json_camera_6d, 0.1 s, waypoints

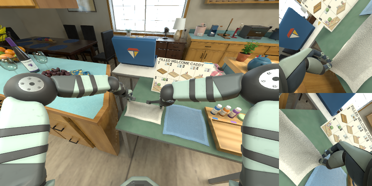R 140 89 607, 1 75 67, 27 -64 72, 0, tips 12 31 104, 14 44 104, 6 38 53, -8 36 47. L -72 50 656, -1 75 66, -27 64 -72, 0, tips 16 -36 103, 21 -47 104, 5 -38 52, -9 -36 46. Base. Head 0 42. Camera 1374, 0 -74 -67
{"right": {"position": [0.140, 0.089, 0.607], "rotation": [-0.964, -0.170, 0.204, 0.265, -0.644, 0.717], "gripper": 0.000, "thumb": [0.012, 0.031, 0.104], "index": [0.014, 0.044, 0.104], "middle": [0.006, 0.038, 0.053], "ring": [-0.008, 0.036, 0.047]}, "left": {"position": [-0.072, 0.050, 0.656], "rotation": [0.962, 0.188, -0.200, -0.274, 0.636, -0.722], "gripper": 0.000, "thumb": [0.016, -0.036, 0.103], "index": [0.021, -0.047, 0.104], "middle": [0.005, -0.038, 0.052], "ring": [-0.009, -0.036, 0.046]}, "base": [0.000, 0.000, 0.000], "head": [0.000, 0.734]}

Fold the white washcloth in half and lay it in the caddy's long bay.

{"right": {"position": [0.140, 0.032, 0.557], "rotation": [-0.966, -0.162, 0.203, 0.259, -0.643, 0.721], "gripper": 0.000, "thumb": [0.015, 0.052, 0.095], "index": [0.018, 0.028, 0.096], "middle": [0.005, 0.037, 0.054], "ring": [-0.008, 0.036, 0.047]}, "left": {"position": [-0.071, 0.000, 0.611], "rotation": [0.965, 0.182, -0.191, -0.264, 0.642, -0.720], "gripper": 0.000, "thumb": [0.015, -0.053, 0.095], "index": [0.017, -0.031, 0.096], "middle": [0.005, -0.037, 0.053], "ring": [-0.009, -0.036, 0.047]}, "base": [0.000, 0.000, 0.001], "head": [0.002, 0.733]}
